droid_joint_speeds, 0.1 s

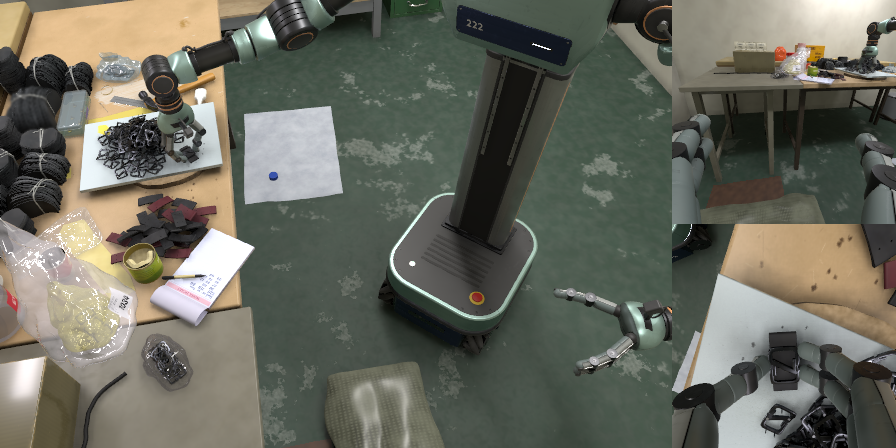R joints 38 42 38 32 -86 -16, 498 -629 47, -1 0 -100, 96 -27 -1, 24, tips 0 -20 145, 12 20 146, -12 20 146. L joints -9 43 74 136 -66 -20, 473 343 104, 55 -82 -14, -83 -56 -3, 126, tips 0 75 145, 12 -74 147, -12 -74 147. Torso joints 704. Camera 1045 251 985, -48 -37 -80, -57 82 -3

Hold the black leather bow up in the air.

[-0.14, 0.09, 0.35, 0.21, -0.23, 0.12, 0.93, 0.000, 0.000, 0.000, 0.000, 0.000, 0.000, 0.000, 0.000, 0.000, 0.15, -0.09, 0.14, -0.38, -0.07, 0.64, 0.12, 0.000, -0.040, 0.000, 0.000, 0.030, 0.000, 0.000, 0.030, 0.000, 0.000]
